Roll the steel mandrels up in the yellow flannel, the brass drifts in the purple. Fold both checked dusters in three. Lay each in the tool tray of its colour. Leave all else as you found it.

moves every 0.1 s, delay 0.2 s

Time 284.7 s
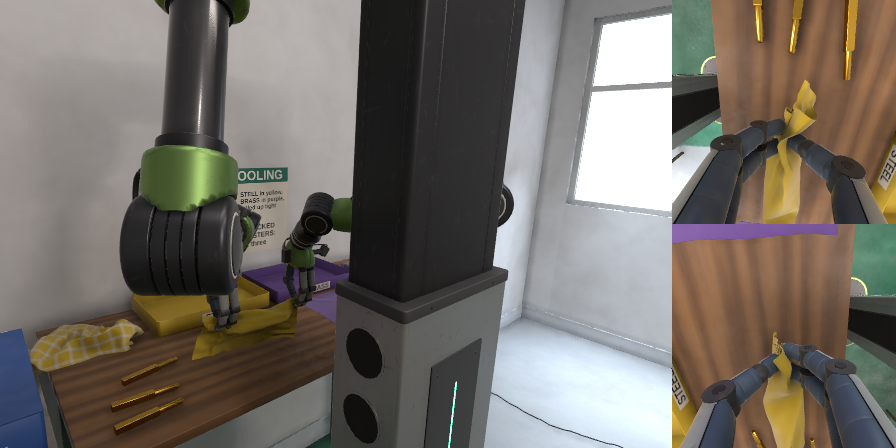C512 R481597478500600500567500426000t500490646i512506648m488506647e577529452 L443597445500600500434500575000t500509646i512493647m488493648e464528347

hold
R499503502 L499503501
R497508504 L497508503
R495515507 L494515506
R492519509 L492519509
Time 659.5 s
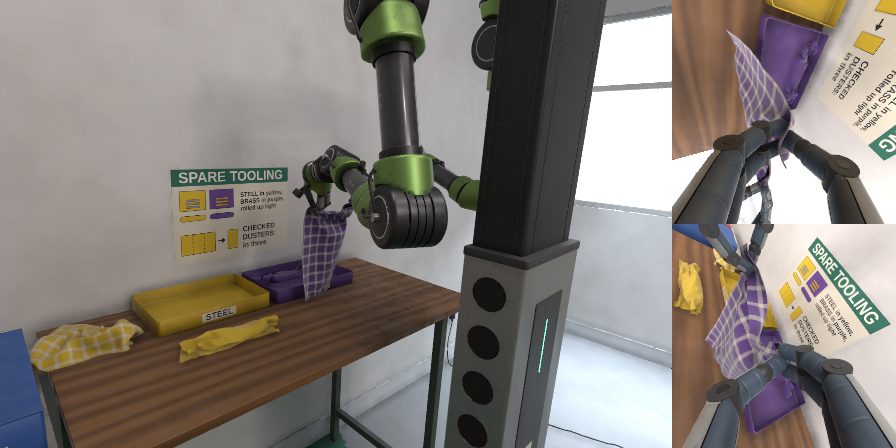C512 R517548560409542506476438574000t500494645i512503647m488503647e609534500 L486547532492575566430449550000t500504645i512495648m488496647e529529405

R501499499477509500500
R501499500478509500500
R501499500478509500500
R500500500479509501500
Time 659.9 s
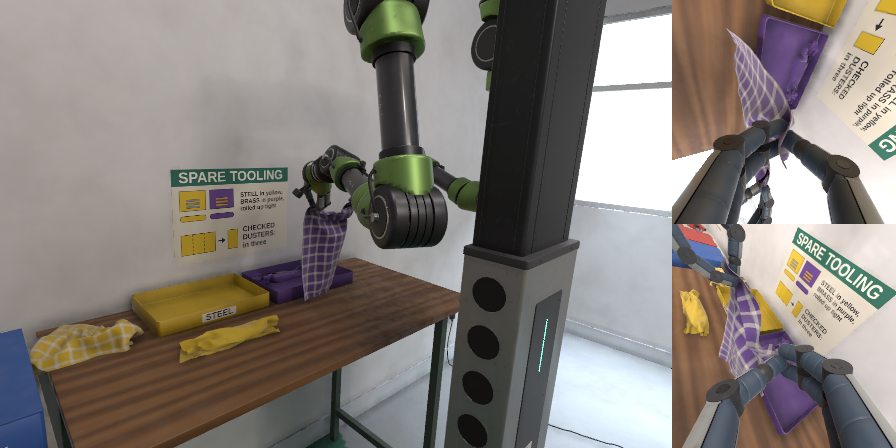C512 R517548560410543505485458590000t500495645i512503647m488503647e608535500 L486547532492575566430449550000t500504645i512495648m488496647e529529405

R500500499479509501500
R500500499479510501500
R501500499479510500500
R501499499479510499500
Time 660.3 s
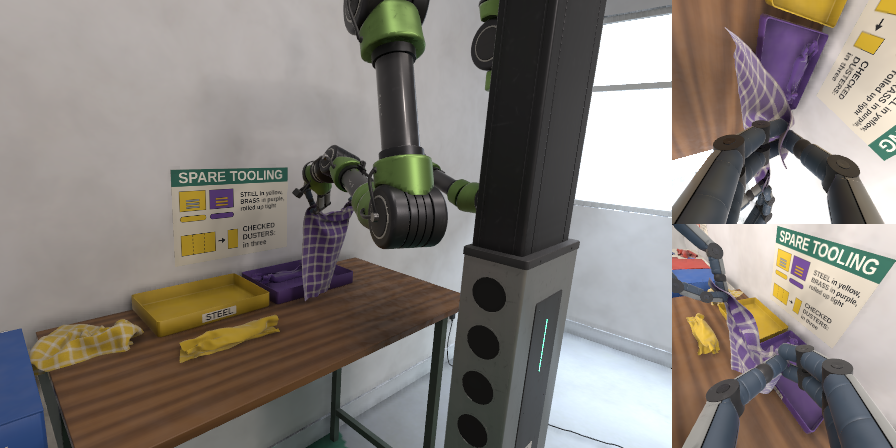C512 R517548560410543504495480598000t500495645i512503647m488503647e607535500 L486547532492575566430449550000t500504645i512495648m488496647e529529405

R501499499479510499500
R501499499479510498500
R501499499478510498500
R500499500478510498500
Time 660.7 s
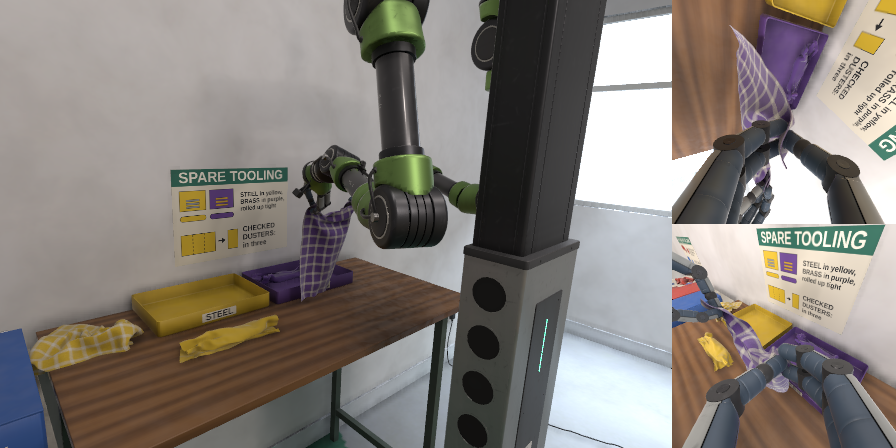C512 R517548560411545504507506600000t500495645i512503647m488503647e607534499 L486547532492575566430449550000t500504645i512495648m488496647e529529405

R500499500478510498500
R500499500478510497500
R501499499478510497500
R501500499479509497500
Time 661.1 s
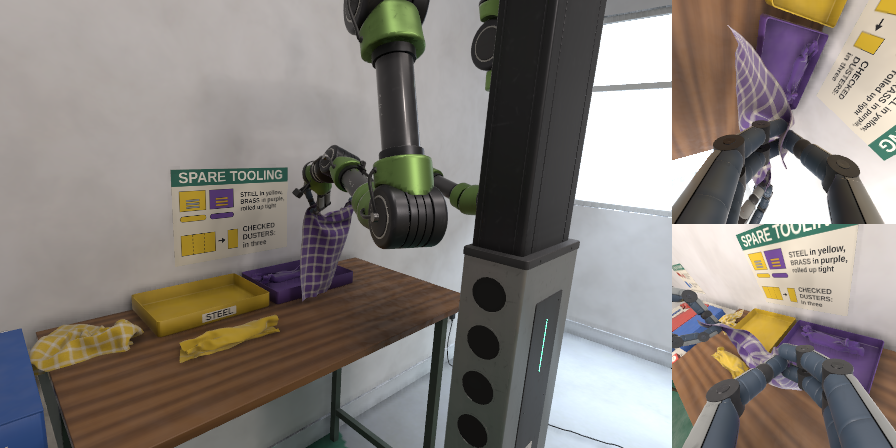C512 R517548560412548503517527595000t500495645i512503647m488504647e608534499 L486547532492575566430449550000t500504645i512495648m488496647e529529405

R501500499482508497500
R501500499486506498500
R500499499490505499500
R500499499494503499500
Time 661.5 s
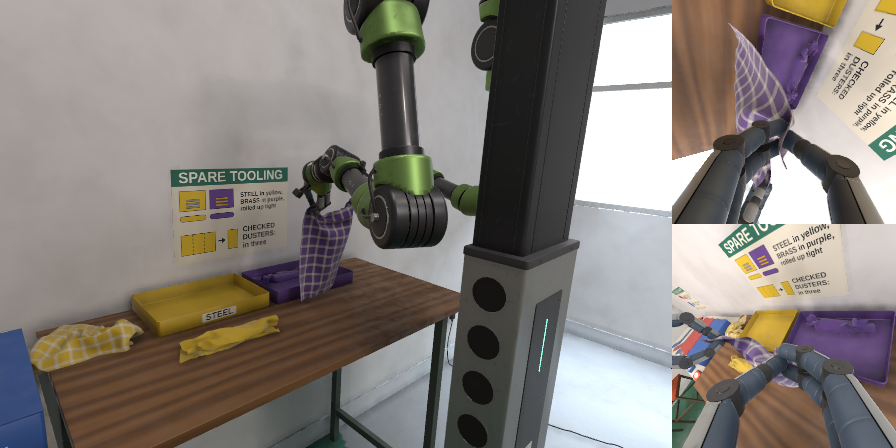C512 R517548560414551500527545585000t500495645i512503647m488504647e608534498 L486547532492575566430449550000t500504645i512495648m488496647e529529405

hold
hold
hold
hold
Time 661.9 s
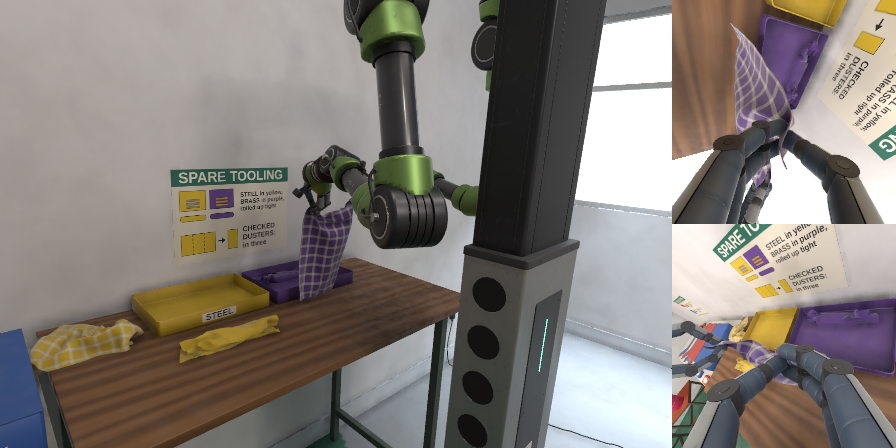C512 R517548560414551500529549582000t500495645i512503647m488504647e608534497 L486547532492575566430449550000t500504645i512495648m488496647e529529405

hold
hold
R502499499
hold
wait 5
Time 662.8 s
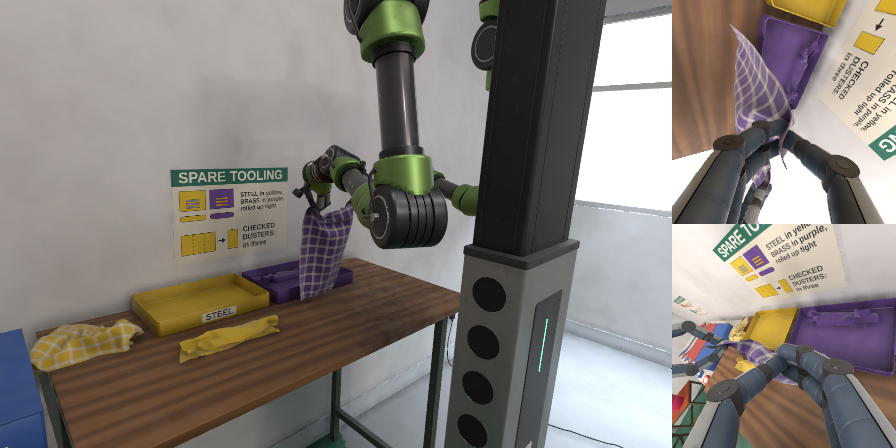C512 R517548560414551500529549582000t500495645i512503647m488504647e608534497 L486547532492575566430449550000t500504645i512495648m488496647e529529405

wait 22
R501500500496502500500
R501500500493505499500
R501500500488508498500
R501499500484511497500
R502499500481512497500
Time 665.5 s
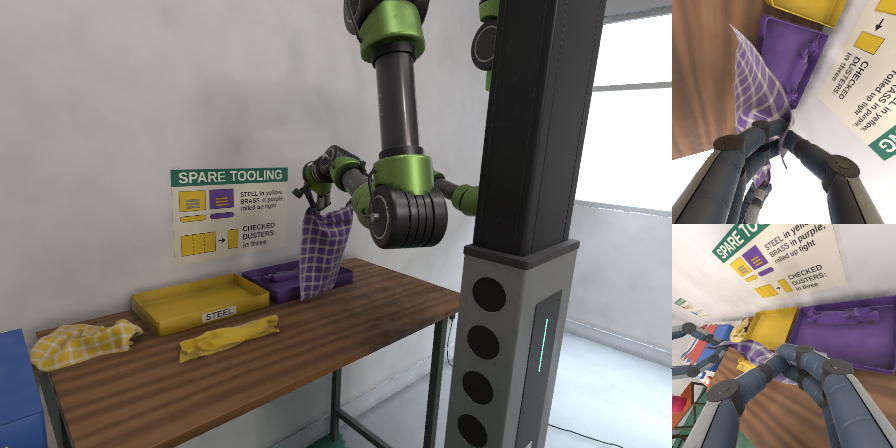C512 R517548560415552500532553579000t500495645i512503647m488504647e609534496 L486547532492575566430449550000t500504645i512495648m488496647e529529405

R502499500480513497500
R503499501480514497500
R502499501480515497500
R502499501481515497500
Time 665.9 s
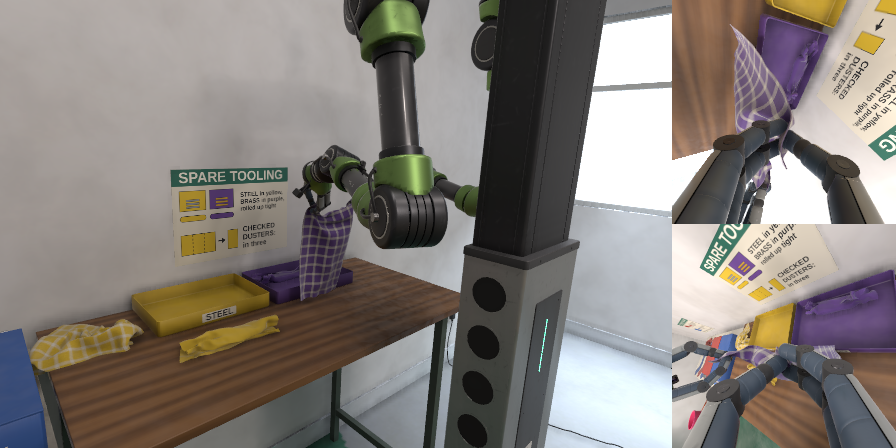C512 R517548560416555500543566562000t500495645i512503647m488504647e610533493 L486547532492575566430449550000t500504645i512495648m488496647e529529405

R502499500482514497500
R502499501482514496500
R502499501482515496500
R502499501483515496500
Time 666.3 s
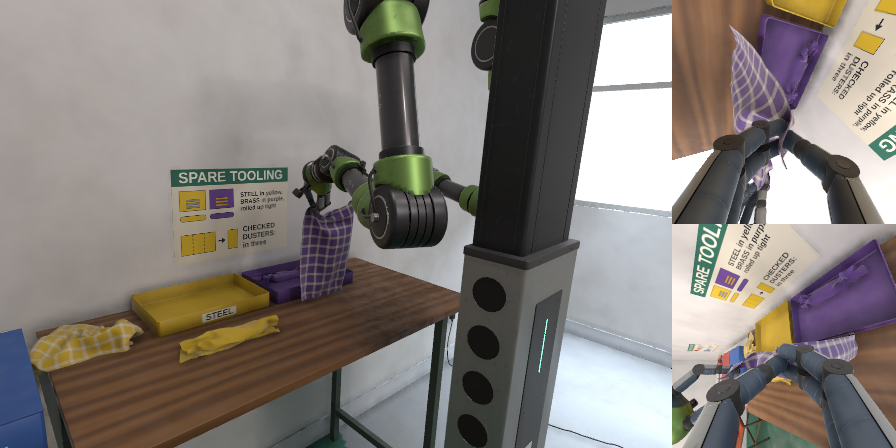C512 R518548561418557501553575540000t500495645i512503647m488504647e612532490 L486547532492575566430449550000t500504645i512495648m488496647e529529405

R502499501483515496500
R502499501483516497500
R502499500483516497500
R502499500483517498500
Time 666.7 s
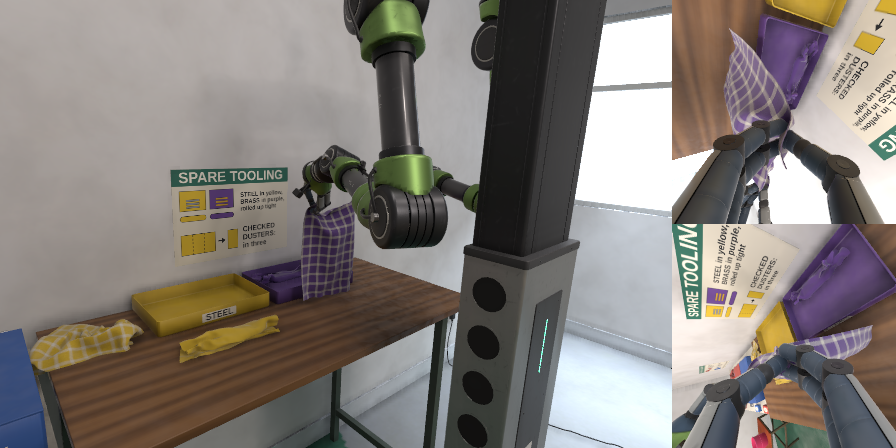C512 R518548561421561503561578515000t500495645i512503647m488504647e615531486 L486547532492575566430449550000t500504645i512495648m488496647e529529405

R503499500483517498500
R503499501483518499500
R502499501483518499500m500478488
R502500501485517499500
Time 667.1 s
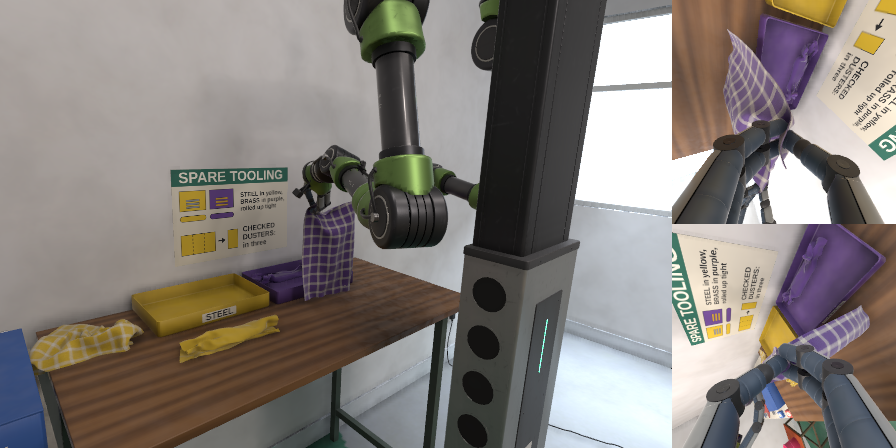C512 R519548561423564505563577489000t500495645i512503647m488504647e619530483 L486547532492575566430449550000t500504645i512495648m488496647e529529405

R501499500487515499500
R501499500490512499500
R501499500492509500500
hold
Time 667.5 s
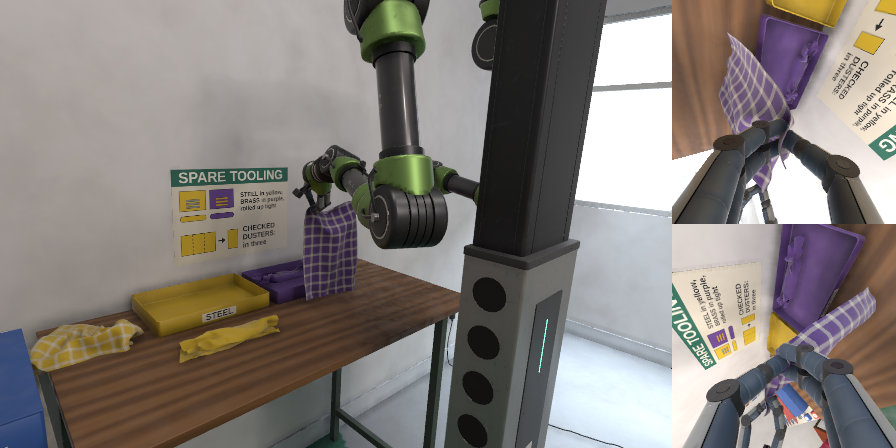C512 R520548562425566507560572465000t500495645i512503647m488504648e623528482 L486547532492575566430449550000t500504645i512495648m488496647e529529405

hold
hold
hold
hold
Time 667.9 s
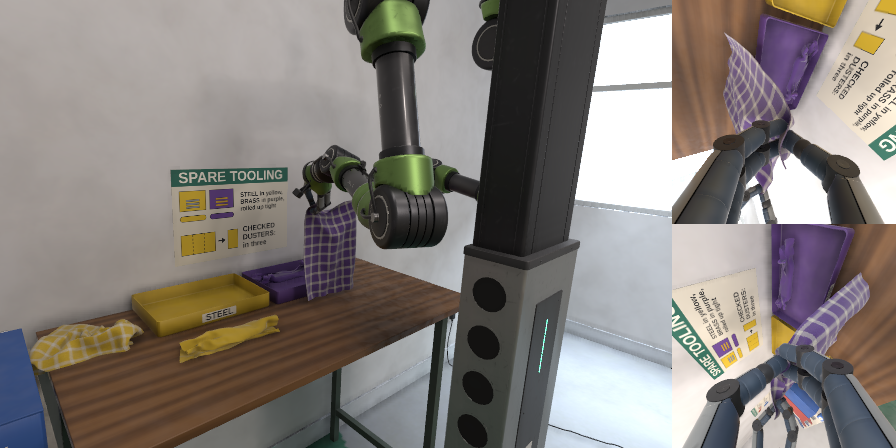C512 R520547562425566508558570458000t500495645i512503647m488504648e624528482 L486547532492575566430449550000t500504645i512495648m488496647e529529405

hold
hold
hold
hold
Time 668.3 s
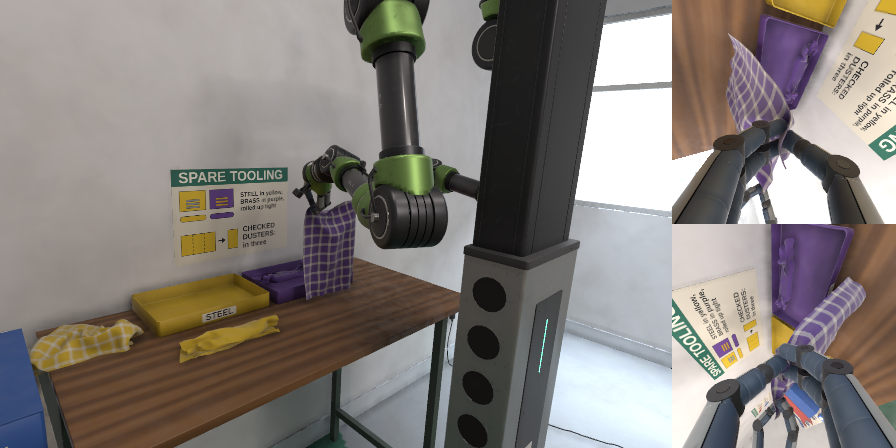C512 R520547562425566508557570458000t500495645i512503647m488504648e624528482 L486547532492575566430449550000t500504645i512495648m488496647e529529405

hold
hold
hold
hold
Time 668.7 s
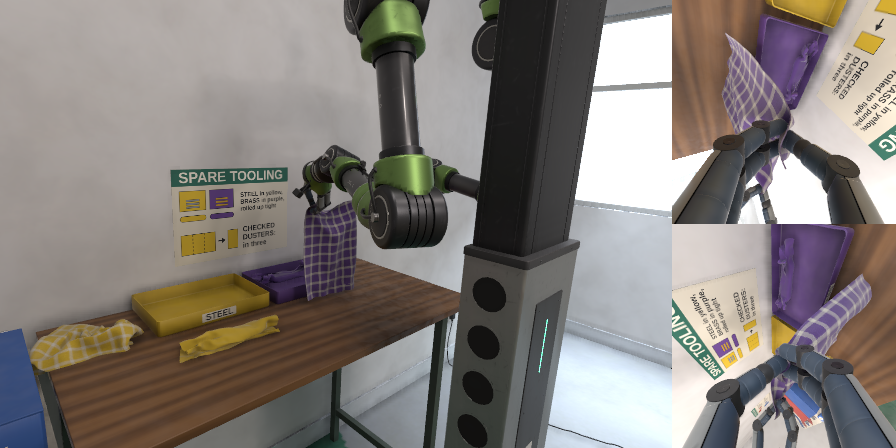C512 R520547562425566508558570458000t500495645i512503647m488504648e624528482 L486547532492575566430449550000t500504645i512495648m488496647e529529405

hold
hold
hold
hold
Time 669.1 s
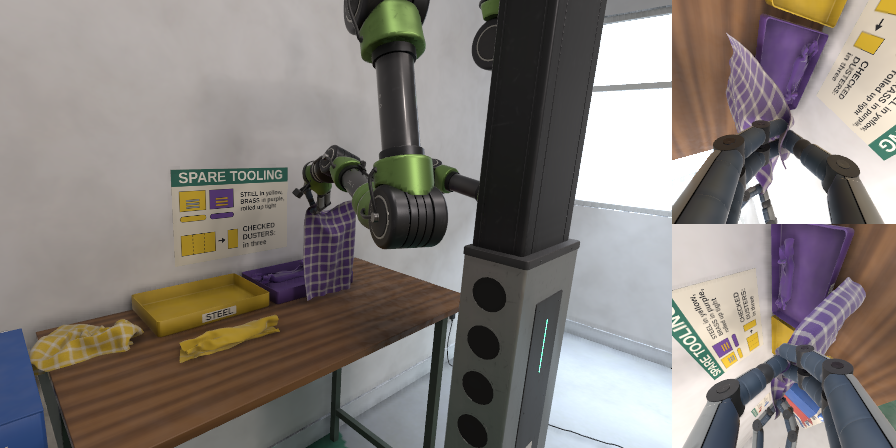C512 R520547562425566508558570458000t500495645i512503647m488504648e624528482 L486547532492575566430449550000t500504645i512495648m488496647e529529405

hold
hold
hold
hold
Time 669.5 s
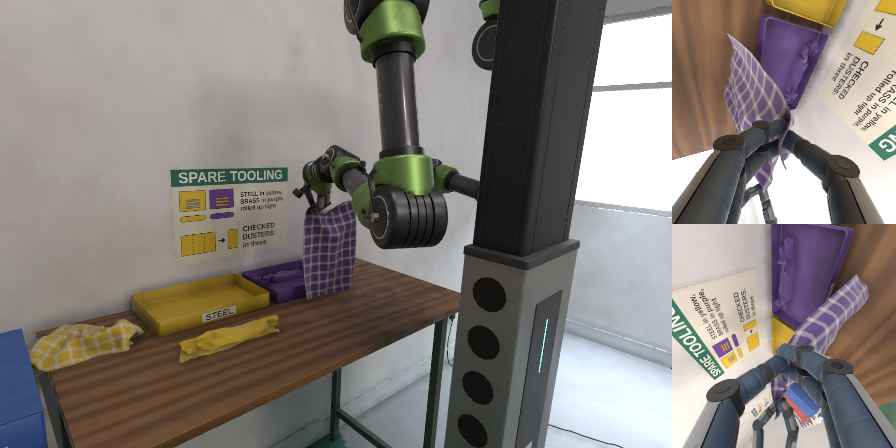C512 R520547562425566508558570458000t500495645i512503647m488504648e624528482 L486547532492575566430449550000t500504645i512495648m488496647e529529405

hold
hold
hold
hold
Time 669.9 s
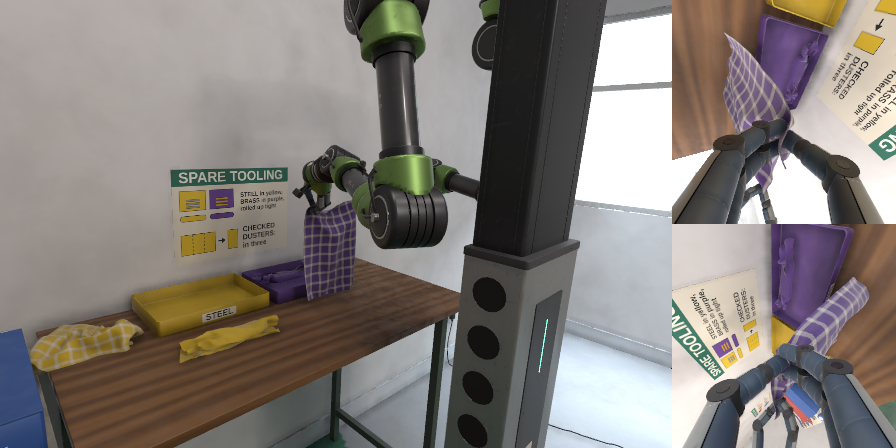C512 R520547562425566508558570458000t500495645i512503647m488504648e624528482 L486547532492575566430449550000t500504645i512495648m488496647e529529405

hold
hold
hold
hold
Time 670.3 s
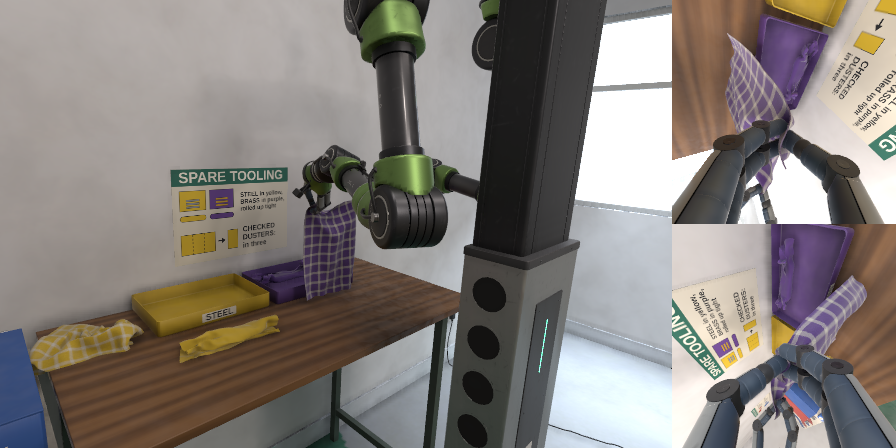C512 R520547562425566508558570458000t500495645i512503647m488504648e624528482 L486547532492575566430449550000t500504645i512495648m488496647e529529405

hold
hold
hold
hold
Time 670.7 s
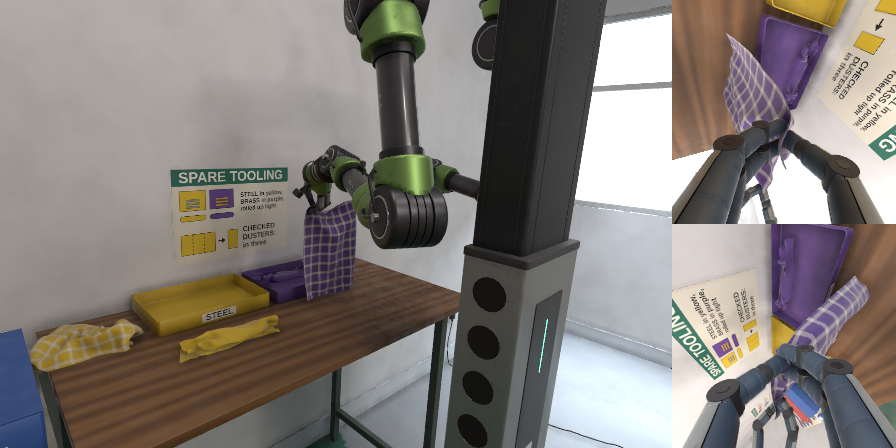C512 R520547562425566508558570458000t500495645i512503647m488504648e624528482 L486547532492575566430449550000t500504645i512495648m488496647e529529405

hold
hold
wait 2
R501500499502502501500 L501500499
R501502499505504502500 L501501499
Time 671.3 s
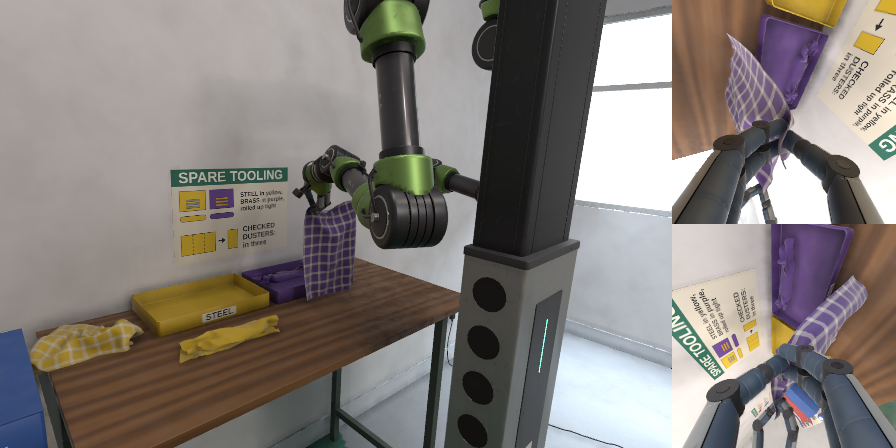C512 R520547562425566508558570458000t500495645i512503647m488504648e624528482 L486547532492575566430449550000t500504645i512495648m488496647e529529405

R502503498509507503500 L502502498
R503504497512509503500 L502504497501500500500
R504504497513510502500 L502504497
R504505496513511500500 L502505497502501500500
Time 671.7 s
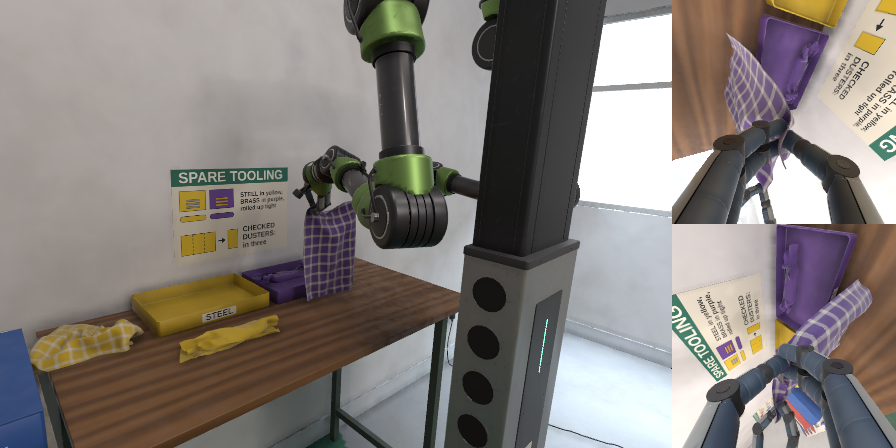C512 R520548562425563518553575461000t500495645i512503647m488504648e628526480 L487548531492575566430449550000t500504645i512495648m488496647e530529405

R504505497513511497500 L502504497
R503506497512511495500 L502505497
R503506497511511492500 L502504498
R503505497509511491500 L502505498501500500500
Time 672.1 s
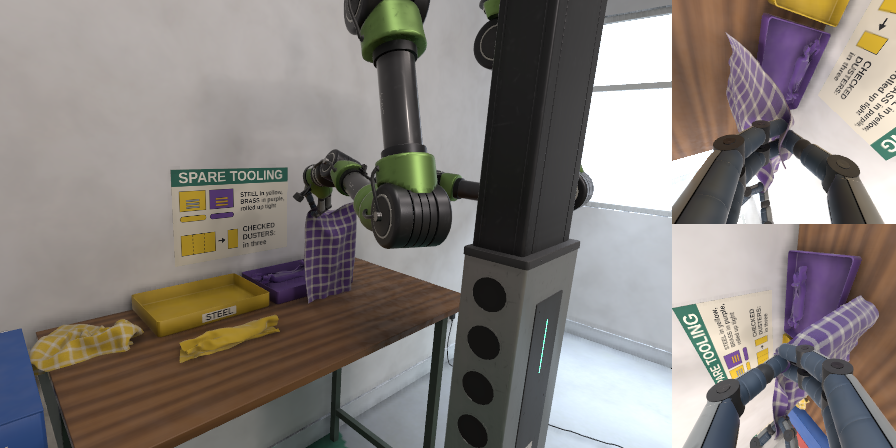C512 R521549561429561535551579466000t500495645i512503647m488504648e637524483 L487549530493574567430448549000t500504645i512495648m488496647e530528403

R502504497508510488500 L502505497502501500500
R502504498507509486500 L502505497
R502505497506508485500 L501504497
R502504497504507485500 L501503498
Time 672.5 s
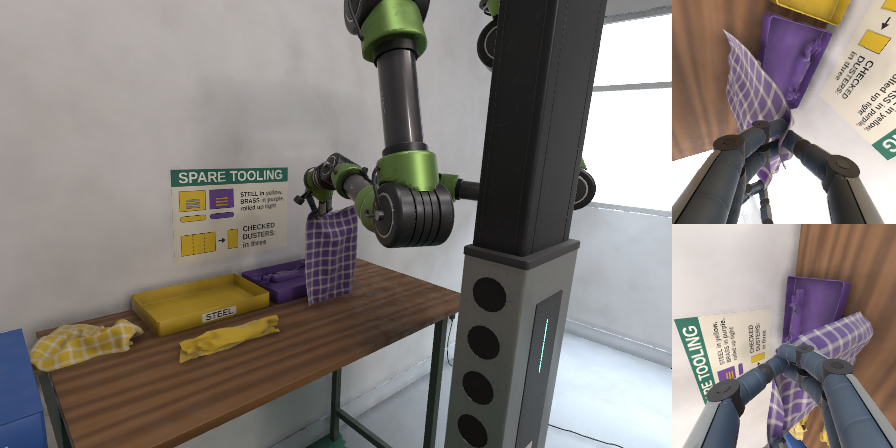C512 R522551561441564549555576467000t500495645i512503646m488504648e642524491 L488551530493573568430447549000t500504645i512495648m488496647e531528401

R501503498503505488500 L501503498
R501501498502503491500 L501502498501500500500
R501501499501502494500 L501501499
hold
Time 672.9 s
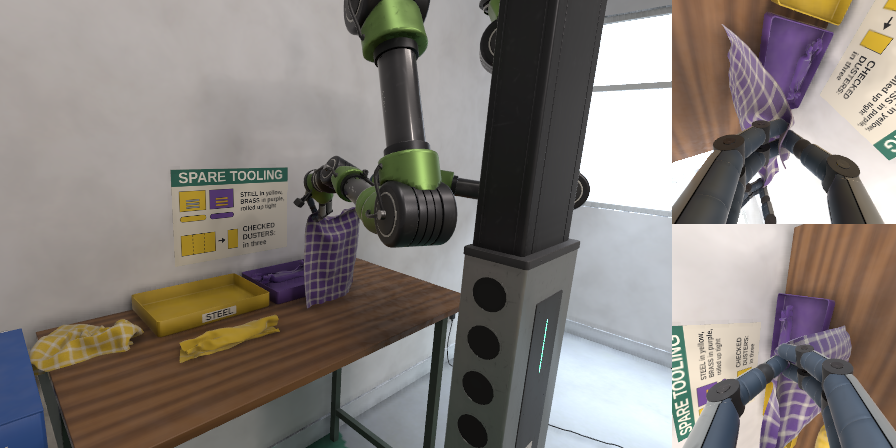C512 R523552561453570555564569466000t500495645i512503646m488504648e642525498 L488552529493572569431447549000t500504645i512495648m488496647e531527401

hold
hold
hold
hold
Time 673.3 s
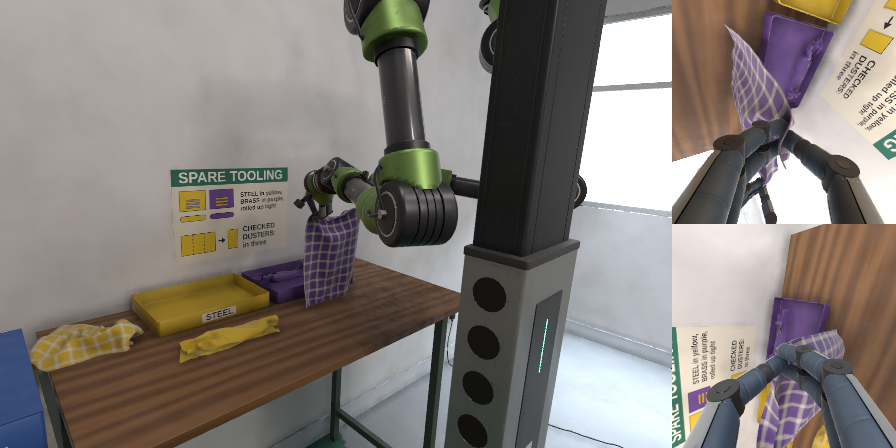C512 R523552560456571555565567466000t500495645i512502646m488504648e641526498 L488552529493572569431447548000t500504645i512495648m488496647e531527400

hold
hold
hold
hold
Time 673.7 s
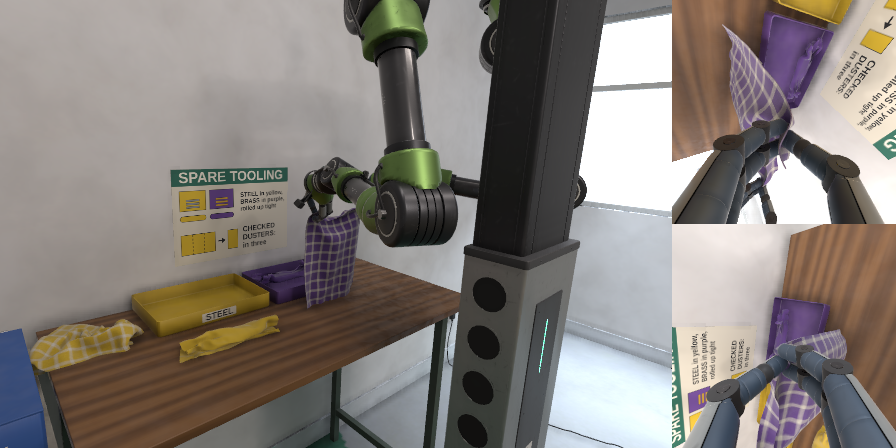C512 R523552560456571555565567466000t500495645i512502646m488504648e641526498 L488552529493572569431447548000t500504645i512495648m488496647e531527400

hold
hold
hold
hold
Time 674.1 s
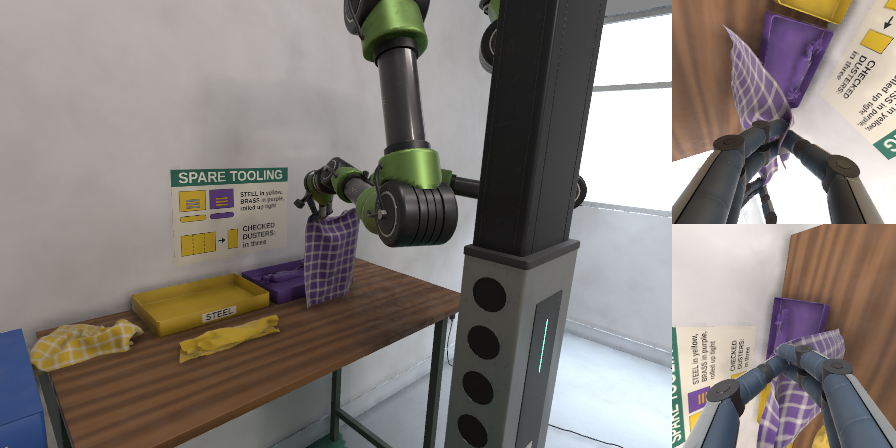C512 R523552560456571555565567466000t500495645i512502646m488504648e641526498 L488552529493572569431447548000t500504645i512495648m488496647e531527400

hold
hold
R500504499 L501503499
R501509498 L503506497500500501500
R503515496 L505511494
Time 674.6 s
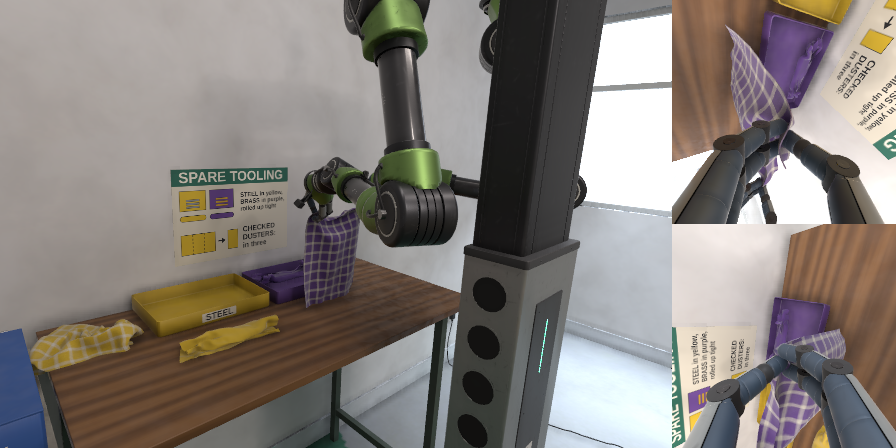C512 R523553560456571555565567466000t500495645i512502646m488504648e641526498 L488552529493572569431447548000t500504645i512495648m488496647e531527400

R505519494 L507513492
R508520491500500499500 L509514489
R511519488 L511512488
R513516486499500499500 L514510486499500499500
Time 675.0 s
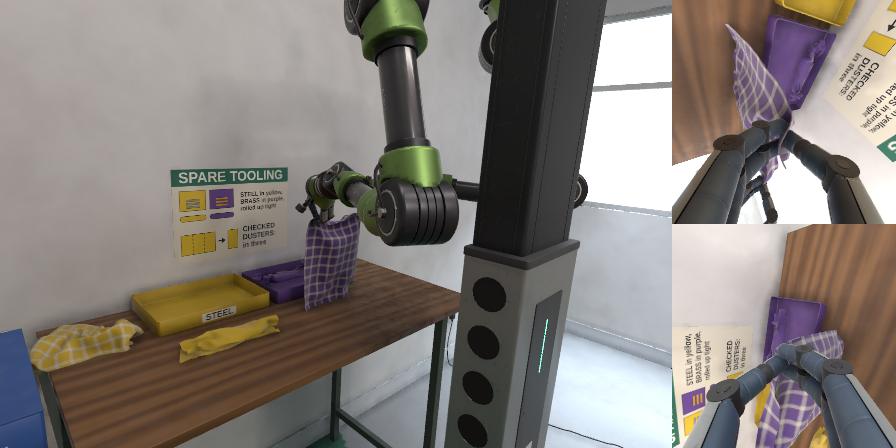C512 R524558559456571555566567465000t500495645i512502646m488504648e643525499 L490556527493572569431446548000t500504645i512495648m488496647e531526397

R515513484498500499500 L516508484
R519510480497500499500 L518506482498500498500
R523508475497500498500 L519505480498500498500
R525508473497500498500 L519505480498500498500
